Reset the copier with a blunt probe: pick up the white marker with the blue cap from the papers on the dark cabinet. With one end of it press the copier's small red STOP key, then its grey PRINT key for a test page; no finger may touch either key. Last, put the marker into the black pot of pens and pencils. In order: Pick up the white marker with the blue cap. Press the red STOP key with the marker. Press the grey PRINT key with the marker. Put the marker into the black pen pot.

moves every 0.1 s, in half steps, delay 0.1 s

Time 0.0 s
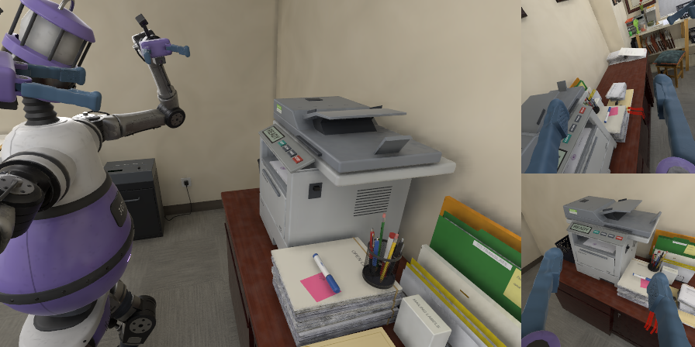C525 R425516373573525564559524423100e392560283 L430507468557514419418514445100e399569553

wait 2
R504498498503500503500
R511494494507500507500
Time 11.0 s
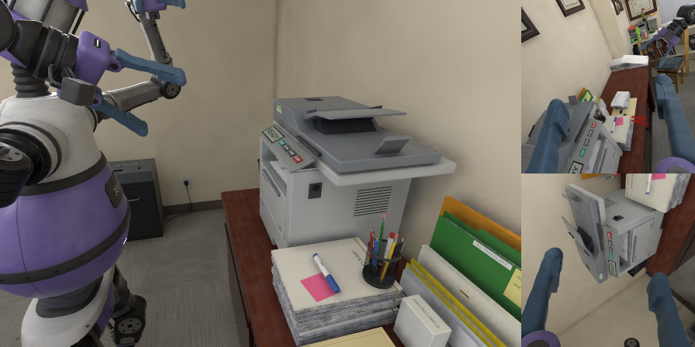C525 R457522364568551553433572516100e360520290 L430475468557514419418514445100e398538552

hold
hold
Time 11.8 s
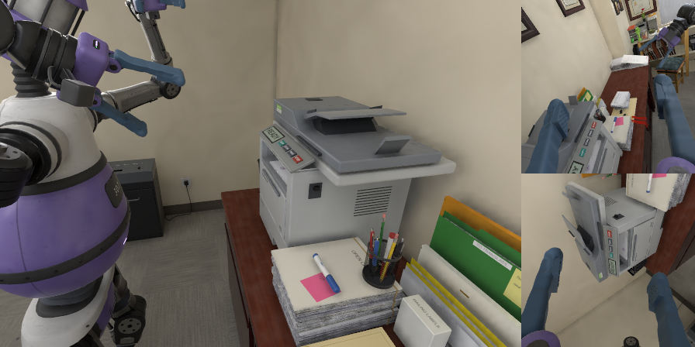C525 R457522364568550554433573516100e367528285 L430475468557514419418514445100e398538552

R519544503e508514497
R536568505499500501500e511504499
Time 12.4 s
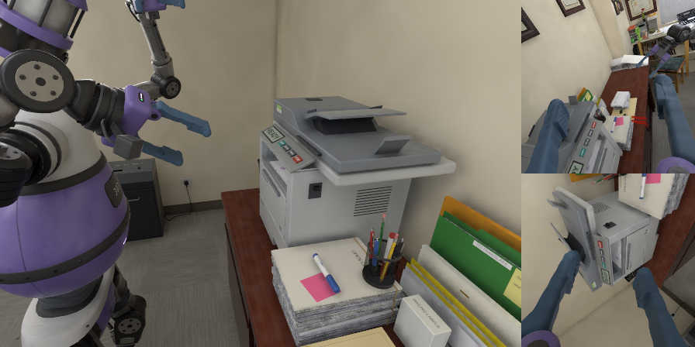C525 R469541366566553554431571515065e377532284 L430475468557514419418514445100e398538552

R597580506496500513500e635612508
R597570506495500514500e636634528
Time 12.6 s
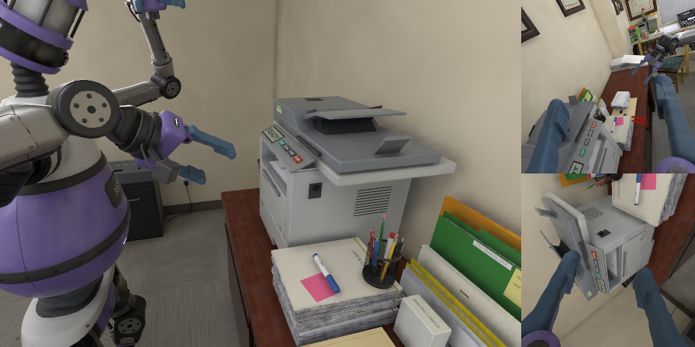C525 R479550368563557553428568513065e389539283 L430475468557514419418514445100e398538552

R592562508494502516500e626626548
R595560510494502519500
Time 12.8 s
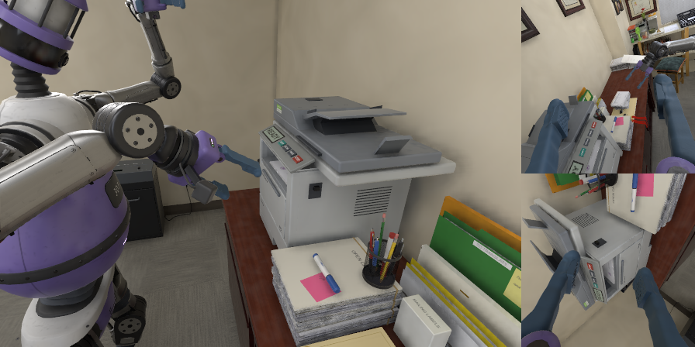C525 R490559368559561553424564512065e404553286 L430475468557514419418514445100e398538552

R603564511493500523500
R606566514491498525500
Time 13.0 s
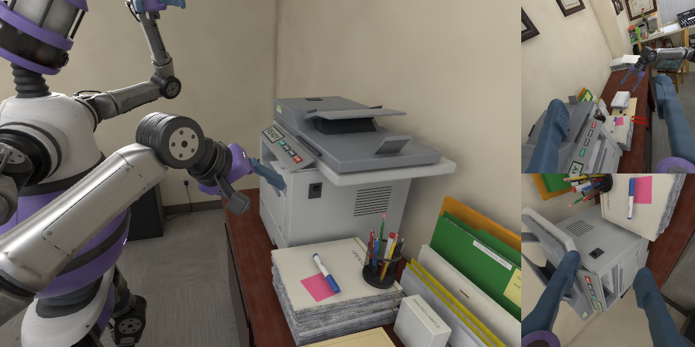C525 R500565369555566551420558511065e417565293 L430475468557514419418514445100e398538552

R606568514490498526500
R600568517489500530500e590504594
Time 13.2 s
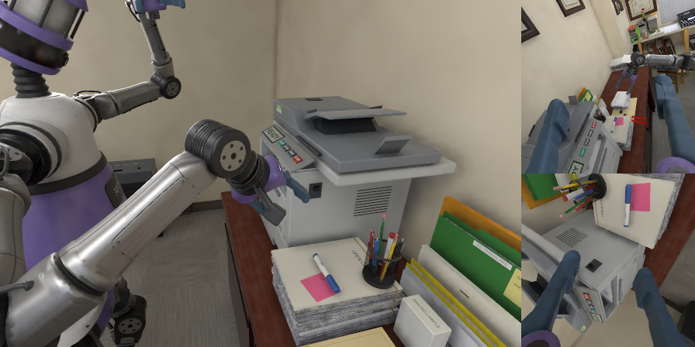C525 R511572371548572550414551508065e428571302 L430475468557514419418514445100e398538552

R593566519488500535500e585484600
R579562517489500533500
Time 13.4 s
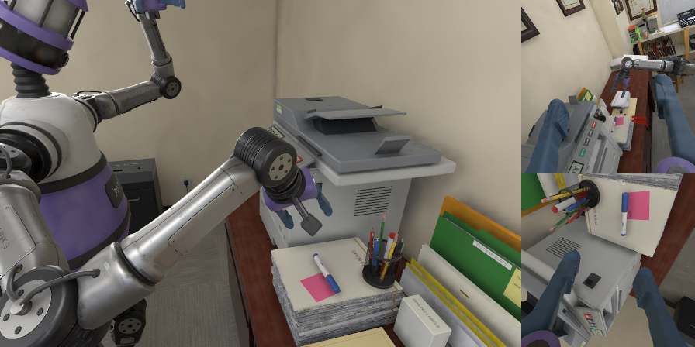C525 R523580373538579547409540506065e438572312 L430475468557514419418514445100e398538552

R563558516489498530500
R549550514489498528500
